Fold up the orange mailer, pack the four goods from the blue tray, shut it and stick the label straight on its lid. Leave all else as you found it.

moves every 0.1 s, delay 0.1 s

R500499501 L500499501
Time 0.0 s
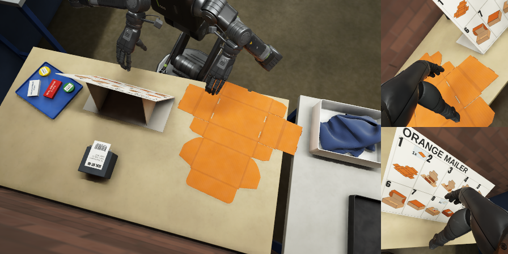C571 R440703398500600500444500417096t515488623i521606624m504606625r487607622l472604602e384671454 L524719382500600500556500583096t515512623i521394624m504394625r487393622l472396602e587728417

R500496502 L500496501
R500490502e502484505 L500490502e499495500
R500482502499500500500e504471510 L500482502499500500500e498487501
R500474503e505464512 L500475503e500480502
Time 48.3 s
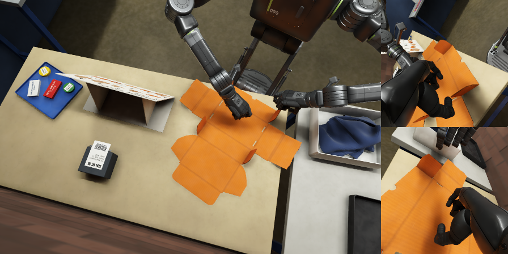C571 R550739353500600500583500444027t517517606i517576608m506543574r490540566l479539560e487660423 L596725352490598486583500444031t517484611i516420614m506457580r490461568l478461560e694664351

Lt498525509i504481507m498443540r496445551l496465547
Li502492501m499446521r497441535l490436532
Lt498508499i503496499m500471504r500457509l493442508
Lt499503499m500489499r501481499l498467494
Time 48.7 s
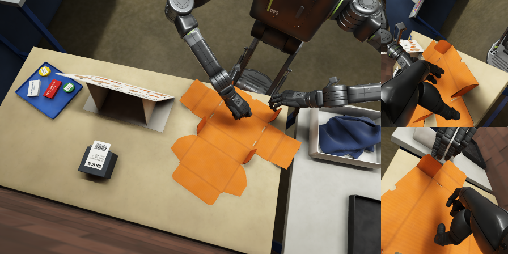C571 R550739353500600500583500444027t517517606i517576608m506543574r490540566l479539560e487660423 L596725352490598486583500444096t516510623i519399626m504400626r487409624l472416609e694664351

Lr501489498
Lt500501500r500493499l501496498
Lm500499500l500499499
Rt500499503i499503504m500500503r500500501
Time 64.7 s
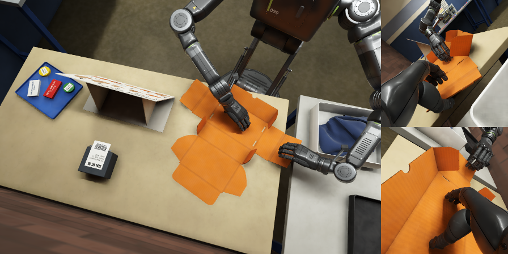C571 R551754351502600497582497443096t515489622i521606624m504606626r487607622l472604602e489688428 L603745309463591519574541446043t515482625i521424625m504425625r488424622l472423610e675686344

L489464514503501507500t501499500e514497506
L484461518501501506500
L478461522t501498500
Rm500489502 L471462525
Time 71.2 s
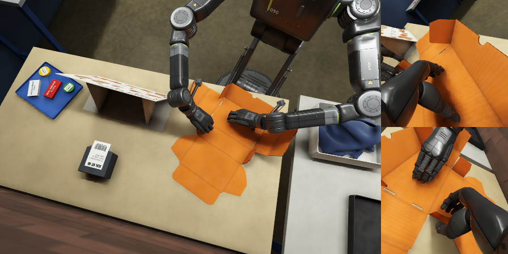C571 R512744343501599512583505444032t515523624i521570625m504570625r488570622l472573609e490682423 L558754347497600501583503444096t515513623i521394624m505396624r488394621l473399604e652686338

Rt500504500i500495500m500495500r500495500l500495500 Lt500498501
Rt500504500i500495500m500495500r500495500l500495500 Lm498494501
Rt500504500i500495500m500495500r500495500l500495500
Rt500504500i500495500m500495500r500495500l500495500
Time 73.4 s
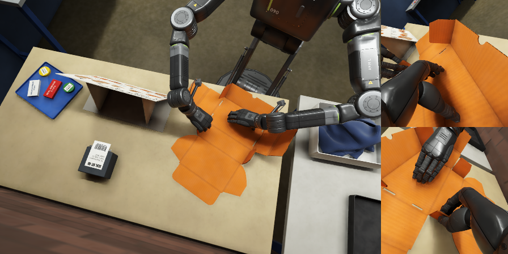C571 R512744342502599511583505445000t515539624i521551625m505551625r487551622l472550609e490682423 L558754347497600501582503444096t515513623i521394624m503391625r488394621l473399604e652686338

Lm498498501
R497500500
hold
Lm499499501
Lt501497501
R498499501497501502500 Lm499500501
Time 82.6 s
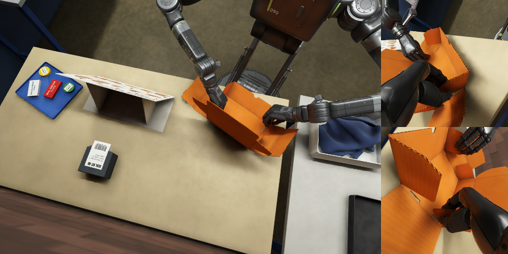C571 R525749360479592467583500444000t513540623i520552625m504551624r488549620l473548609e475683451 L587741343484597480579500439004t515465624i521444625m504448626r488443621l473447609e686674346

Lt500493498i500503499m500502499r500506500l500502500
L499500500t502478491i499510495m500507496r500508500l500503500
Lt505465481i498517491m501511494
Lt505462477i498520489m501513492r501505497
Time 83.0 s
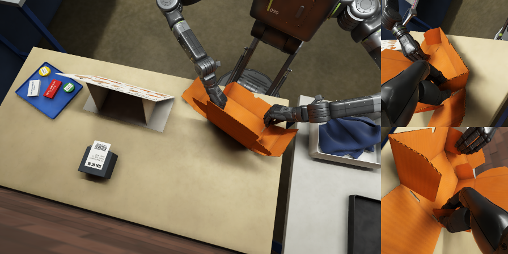C571 R525749360479592467583500444000t513540623i520552625m504551624r488549620l473548609e475683451 L587741342484597479579500439000t515462624i521448625m504449626r488449622l473449609e686674346

Lm501514492r501506497l500501500
Li497520489
Lt505463478r501505498l500501500
L497500498503500497500
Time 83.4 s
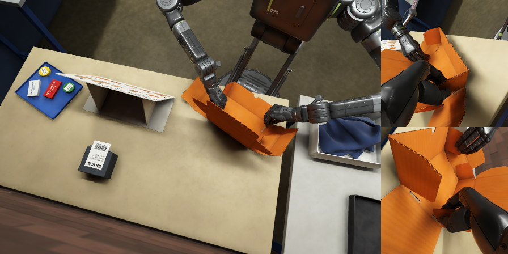C571 R525749360479592467583500444000t513540623i520552625m504551624r488549620l473548609e475683451 L587741343484597480579500439000t516460623i521449624m504449625r488451622l473450609e686674346

L494501494509499493500
L491503490513499490500
L489505488515500488500
L488507487512500490500e467504487
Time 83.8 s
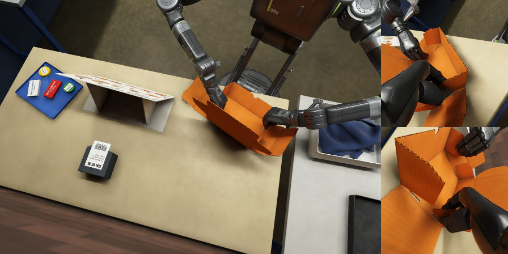C571 R525749360479592467583500444000t513540623i520552625m504551624r488549620l473548609e475683451 L586742341492599491579500439000t515460623i520449624m503449625r488451622l473451609e680676343

L487511486508500493500
L489514487
Rt506537479l499500500 L491517490501499499500
R500507503499501501500 L494515493
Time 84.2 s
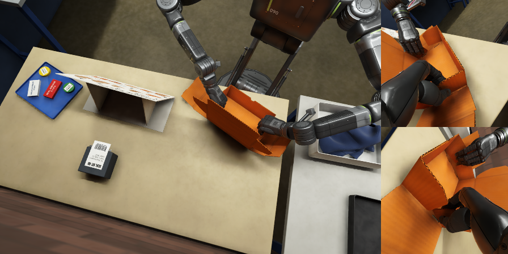C571 R525749360479592468583500444000t513540623i520552626m504551624r488549620l473548609e475683451 L582746336503600504579500438000t515460623i520449624m503449626r488451621l473451609e668678339

R500507504495501505500 L497510497t504463479i499519490m502515491
R500507504492502507500
R500507503490502507500
R501506503489502508500
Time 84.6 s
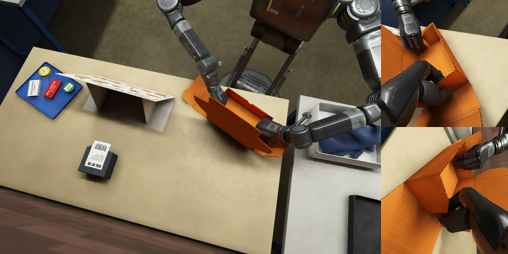C571 R525749361472588461582500443000t513540623i520552625m504551624r488550621l472549609e475687454 L581749334503600505579501439000t516460623i521449624m504448626r488452621l473451609e666680339

R500505503489502508500t505536479i499476487r501495497l502498499
R499505502489502508500
R499505502489502509500
R499504502489502509500 Li498519491m501517490
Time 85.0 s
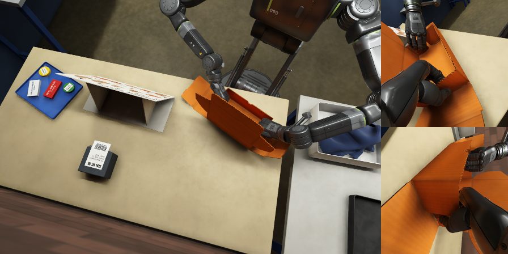C571 R525750361462576447581500441000t513540623i520552625m504551625r488550621l472549609e477696460 L580749334503600505579501439000t516460623i521449624m505448626r488452621l473451609e666680339

R499504501488502509500
R499503501490502507500
hold
hold
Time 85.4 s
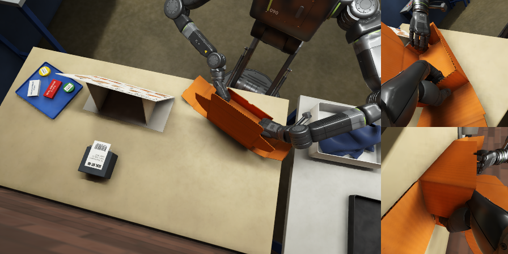C571 R526750361454564439580500440000t514540623i521551625m504551625r488551621l472550610e481704464 L581748334503600505579501439000t516460623i521449624m503449626r488453621l473451609e666680339

Rl504497499
hold
R498505501 L501504500t501480492i499510496m502509495r500501499
L501502500t500499500i500501500m500501500r500501500
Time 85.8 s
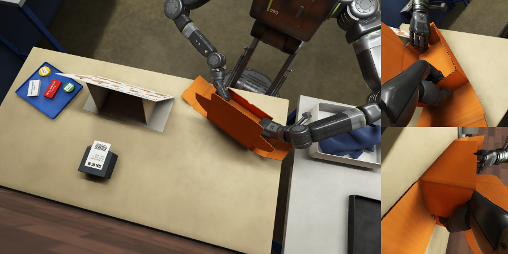C571 R526750361454564439580500439000t514540623i521551625m504551625r488551621l473550610e481704464 L580748334503600505579501439000t516460623i521449625m503449626r488453621l473451609e666680339

L500501500t500501500i500499500m500499500r500499500l500499500
L500500500t500501500i500499500m499498500r500498500l500498500
L500499500t500499499m500500499r500499500l500499500
Lt500500499i500499499m500499499r500499500l500498500
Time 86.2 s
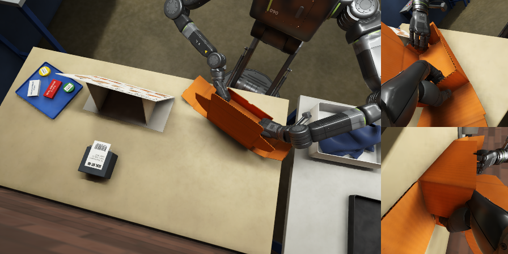C571 R526750361454564439580500439000t514540623i521551625m504551625r488551621l473550610e481704464 L580748334503600504579500439001t516463624i521447625m503446627r488451621l473450609e666680339

Ri498478488m501488493 Lt500506500i500493500m500492500r500494500l499492500
Lt499511501i500488500m500488500r500487500l499485501
Rm499489493 Lt499509501i500490501m501491500r500489500l500489500
Rm496492495 Lt499503500i500496500m501496499r500490501l500493500
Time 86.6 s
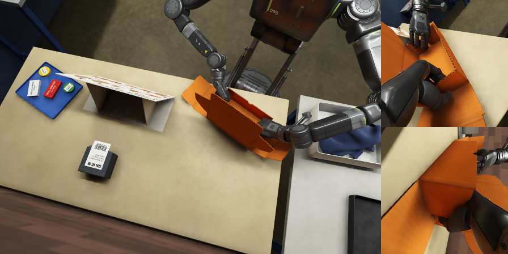C571 R525750361454564439580500439000t514539623i522551625m508551625r488550621l473550610e481704464 L580748334503600504579500439017t515470624i521438625m503437626r488442621l472439610e666680339

Rm498491494 Lt500499500r499496501l500497499
Rm501488493 Li500501500m500501499
L499486501499500500500t500503500i500496500m500496500r500495500l500494500
L499464502497500501500t500504500r500495500
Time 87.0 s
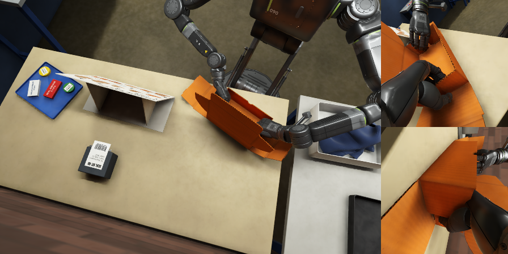C571 R525750361454564439579500439000t514540623i522551625m505551625r488550621l473550610e481704464 L581748334503600504579500439020t515471624i521436625m504436625r487436622l472434609e666680339

L500447501495500504500t500506500i500494500m500494500r500494500l500494500e517476501
L503443499492500507500t500509500i500492500m500492500r500492500l500492500e521474503
L510449491495501510500t500507500e526482507
L520457480502501512500e528491510
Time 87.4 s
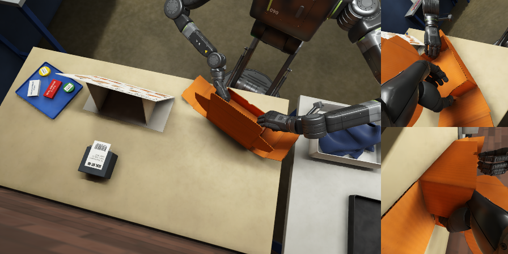C571 R525750361454564439579500439000t514540623i522551625m504551625r488550621l473550610e481704464 L581727333495600495579501439036t515479624i521428625m504427625r488427622l472425609e672671339

L529465470508501514500
L533472465511502514500
Rt503536479 L534484465511503515500
L534499467511503516500
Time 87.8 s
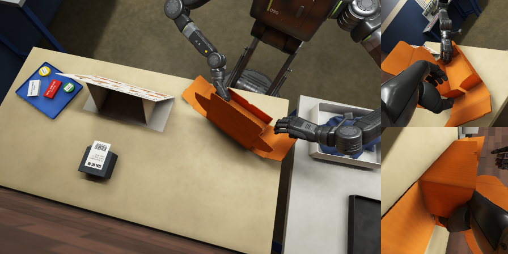C571 R525750361453564439579500439000t514540623i522551625m504551625r488550621l473550610e481704464 L593713321475597506575523439041t515481624i521425625m504425625r488425622l472423609e683669344

L534510469511502516500
L534515468511502516500
L527513476508502513500
L512507489
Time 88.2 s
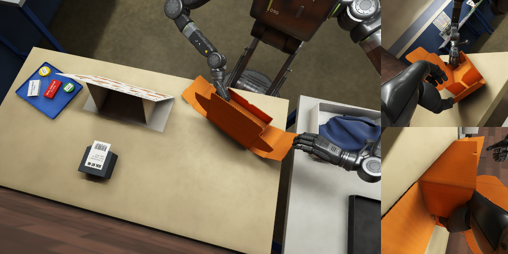C571 R526750361453564439579500439000t514539623i521551625m504551625r488550621l473550610e481704464 L607716308453586521564550442041t515481624i521425625m504425625r488425622l472423609e683676345

hold
hold
hold
L500499501500500500500
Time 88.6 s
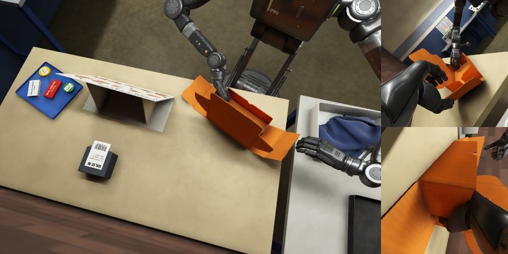C571 R525750361454564439579500439000t514539623i521551625m504551625r488550621l473550610e481704464 L608717307451584523563552442041t515481624i521425625m504425625r488425622l472423609e681678344

Rm501488492l501498499 L500501500
L503511495498500497500
L505522491495500494500
Rm500489494l502498499 L505527491494500492500
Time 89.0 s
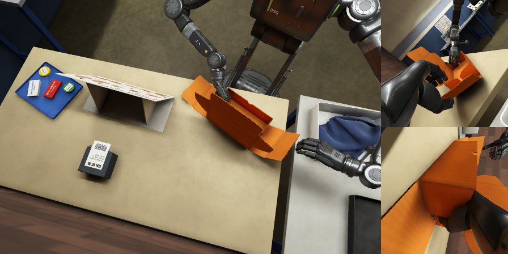C571 R525750361453564439579500439000t514539623i521551625m505551625r488550621l473550610e481704464 L610721305453586521564550441041t515481624i521425625m504425625r488425622l472423609e680678344

L503527494495500492500
L495524502497500495500e496503499
Ri498478489m498491495 L486520510499500499500
L480509516503501504500
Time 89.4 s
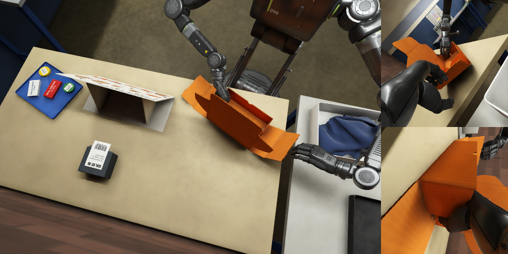C571 R525750361453564439579500439000t514539623i521551625m507551625r488550621l473550609e481704464 L609732304460590516568541439041t515481624i521425625m504425625r488425622l472423609e677680343

Rt503536480m499490494r501494497 L478498518506501508500
Ri499478489m500487492l503497499 L476493520506501507500e499512504
L475492521504501505500
Rm498490494 L474492522
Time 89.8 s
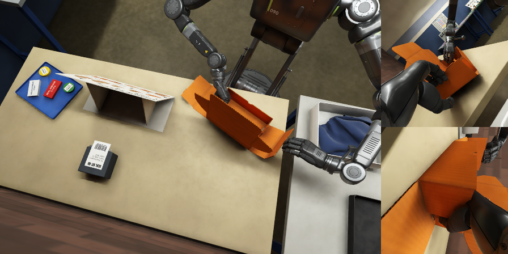C571 R526750361453564439579500439000t514539623i520551625m507551625r488550621l474550610e481704464 L600731311452585523563551441041t515481624i521425625m504425625r488425622l472423609e677684344

L474493522m500499500
L474493522
Rm500487492l502498498 L475493521
L475495521e497499498
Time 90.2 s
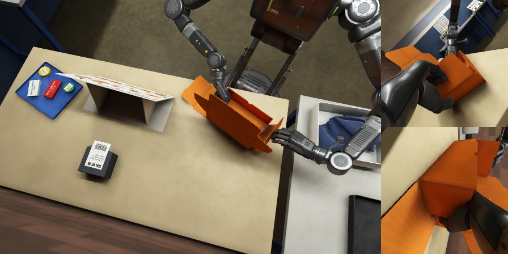C571 R525750361453564439579500439000t513540623i520552625m504551625r488550621l474549610e481704464 L589729320452584524562552441042t515482624i521425625m504424625r488425622l472423609e677686345

L475499521i500499500
Rm498491495l500500499 L476503520
L478506518500500501500t500501500i500497500m500499500r500498500l500498500
L483510514
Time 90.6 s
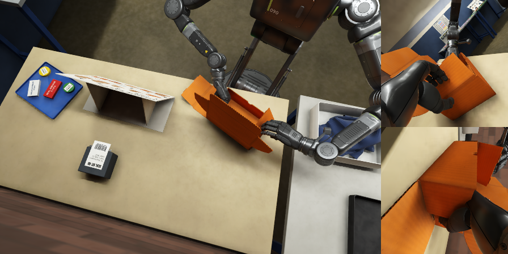C571 R525750361453564439579500439000t514539623i521551625m507551625r488550621l474550608e481704464 L579729328452584524562552441042t515482624i521425625m504424625r488424622l472423609e675687344

Rm498489494l501500500 L487512511498500501500t500502500i500496501m500499500r500498500l500498500
L492512508492499498500i500496501
Rm500487492 L495511506487498494500t501500500i500498501r500501500l500501500
Rm504485490l499500500 L497509505484496494500t501495500i500503500m500501500e510487499
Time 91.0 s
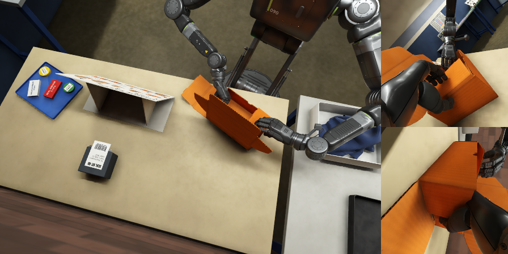C571 R526750361453564439579500439000t513539623i520552625m502550625r488550621l474551608e481704464 L574735332454587515564544437046t515483624i521422626m504423625r488423622l472421609e674688344

L499508504482496495500t501488499i500507499m500503500r500504500l500504500
Ri499479489m500488492 L500507503482496496500t502477495i500513498m500506499
L500507502483496497500t501485497i500510498m500504499r500504500l500504500
L498510499489497498500t501491498i500507499m500503499r500505500l500505500
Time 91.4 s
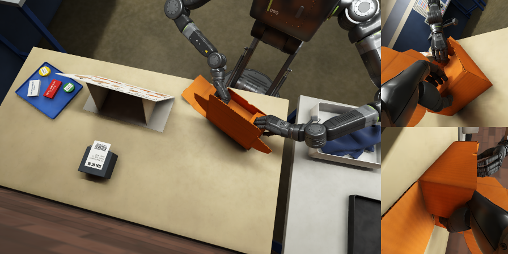C571 R525750361453564439579500439000t513539623i520552625m505550625r488550621l473551609e481704464 L575738331459591489570524433030t515473623i521428625m504428624r488427622l473425609e679683345

L495515497495498498500t501496499i500503499m500501500r500503500l500503500
L493519494498499497500t501500500i500500501m500499500r500499500l500499500
L493520493498499497500t500507502i500496501m500500501r500498500l500498500
L495519495500498494500t500502501i500500501m500499501r500503500l500503500
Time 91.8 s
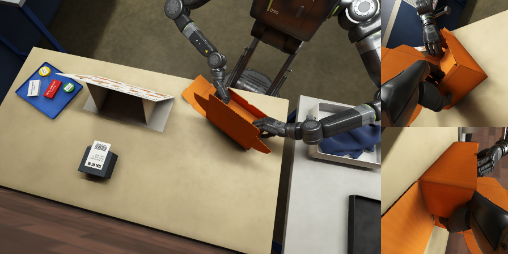C571 R525750361453564439579500439000t513540623i520552625m505551625r488550621l473551609e481704464 L573745329463591483572517433031t515473623i521427625m504428624r488428622l473426609e676685344

L498518497502498490500t501493499i500506499m500502500l500504500
L500514497502498489500t502477493i499514497m500505498
L501512498502498490500t502474491i499515496m500507498r500501500
L503510498502499493500t504468485i499520494m500509497r500501500
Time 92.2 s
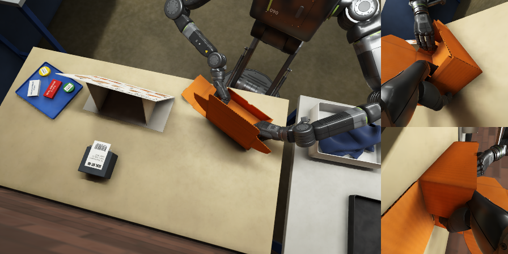C571 R525750361453564439579500439000t513540623i520552625m505551625r488550621l473551609e481704464 L573750328475595485576510436021t515467622i521431624m504431624r488432622l473430609e672685342

L502508499501499496500t505473488
L500506501t506475488i500519494m501509497r500503500l500503500
L499505503t506478490i500518494m501509498r500504500l500504500
Lt506478490i500518494m501510498r500504500l500505500
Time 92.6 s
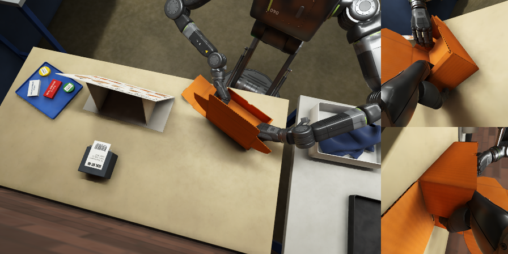C571 R525750361453564439579500439000t514540623i520552625m505551625r488549621l473551608e481704464 L575752326479597485577507437006t514458619i521437623m504436622r488434622l473431609e670685342

Lt506477489i499518494r500504500l500504500
Lt506476489
Lm500508497r500507498
hold
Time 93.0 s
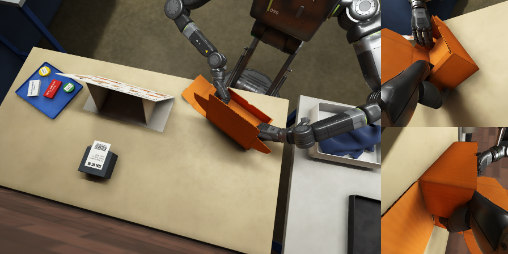C571 R525750361453564439579500439000t513540623i520552625m505551625r488550621l473551608e481704464 L575751327479597485577507437004t514458620i521439624m505438623r488437622l473436609e670685342

hold
L498505504
L497505504t505482492i499512495m500506498r501504499
L497504504t502494498i500504499m500502500r500501500e497499499
L497504504t501507504i500496502m500497502l500502500
L498505503t502500502i500500501m500499501r500503499
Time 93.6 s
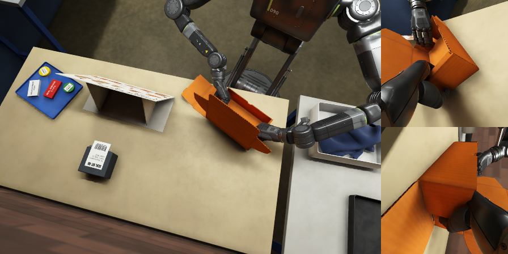C571 R525750361453564439579500439000t514540623i520552625m505551625r488549621l473551608e481704464 L575751327479597485577507437006t514459620i521439624m504438624r487437622l473436609e670684341

L499505502t503488496i500506498m500501499
L500502500t504472487i500514495m500507497
Lt505466481i499516493m500508496r501504499
L499499502t505467481i499515494r501504499
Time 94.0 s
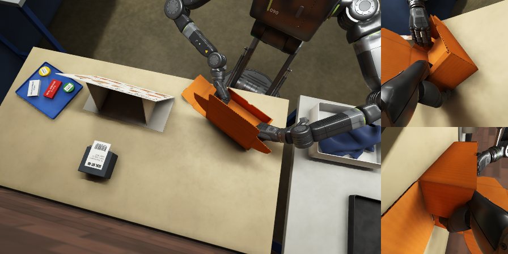C571 R525750361453564439579500439000t513540623i520552625m505551625r488549621l473551608e481704464 L574753327480597485577506437006t515460622i521440624m504439623r487439622l473438609e670684341

Li499516494m500508498r501505498l500503499
Lt506468482
Lt506468481
L498499502500500501500r500504499
Rt502536480m500487492r501494497 L499498503495500504500l501502500
L499497503489499507500
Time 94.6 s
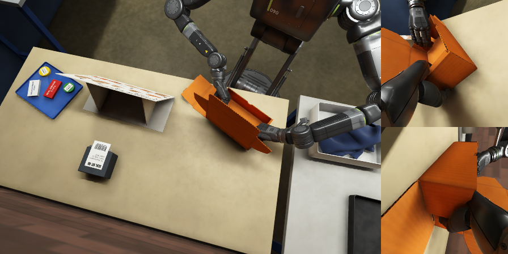C571 R525750361453564439579500439000t513540623i520552625m505551624r488549621l473551608e481704464 L575753327480597485577506436003t514459622i520441624m504440624r488439621l472439609e670684341

L499496503485498509500
L500495503485498510500t505470483i500514494m501507497l501503499
L500495502485499510500t504472485i500512495m500506497l500502499
L499495501485499510500t503474487i499510496m500505497
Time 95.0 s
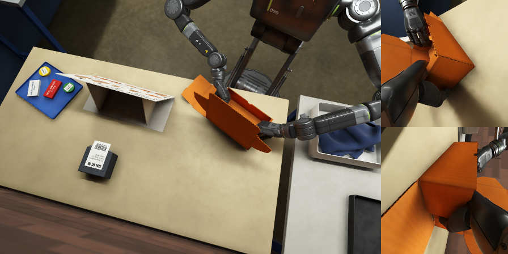C571 R526749361453563438579500439000t513540623i520552625m505550624r487549620l473551608e481704465 L575752327471590468578502437004t515459622i521441624m504440624r487439622l473439609e676684344

L498498500487499509500t501476488i499508497m500504498r500503499
L498502500490500508500t499478489m500503498r500502499l500500501e508500504
L498506499493501507500t496478490i500506498
L498511499494501505500t495478489m500502499l500501500
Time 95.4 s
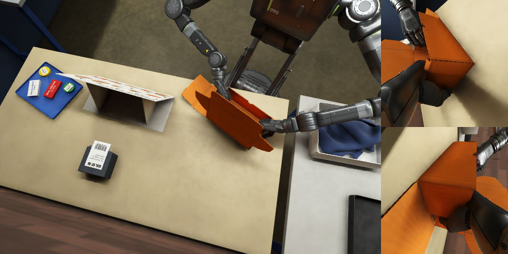C571 R526749361452562438579500439000t513540623i520552625m505550624r487549620l473551608e481704465 L574751327464581454579500438005t520460622i521441624m504440624r487440622l473440609e680683345

L499514499495501504500i499505498r500501500l500500499
L500517499t498481491i499508497r501503499
L500519499t498479491i499509497m500503499
L501521499t498483493i500507497r500503499
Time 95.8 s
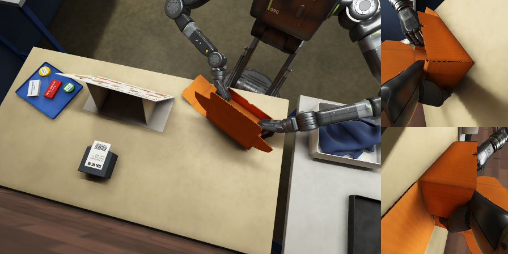C571 R526749361453563438579500439000t513540623i520552625m505551625r487549621l473551608e481704465 L574751326464580453579500439005t520461622i521441624m504440624r487440622l473439609e680683345

L501521500t499494498i500502499m500501500r500501500
Lt499500500i500499500m500499500r499499500
hold
hold
